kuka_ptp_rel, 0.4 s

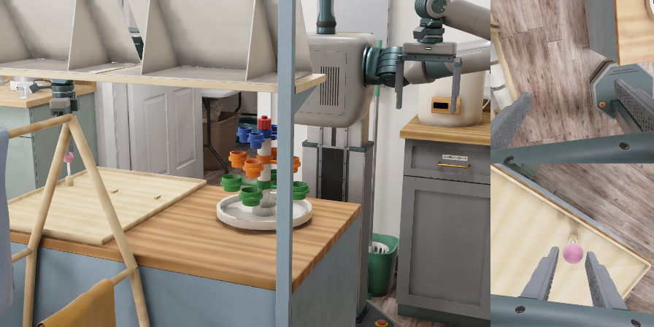R joints 112 66 -121 70 -78 83 67, 602 -646 123, 0 0 -100, -92 -40 0, 42. L joints 123 72 -94 121 -66 108 -127, 427 399 304, 0 0 -100, 0 -100 0, 128. Torso joints 725. Base. Camera 2226 708 618, -88 -41 -26, -42 91 0

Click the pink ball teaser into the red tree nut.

R: PTP_REL {A1 -1.93, A2 0.00, A3 0.15, A4 0.09, A5 -0.10, A6 -1.82, A7 0.12}
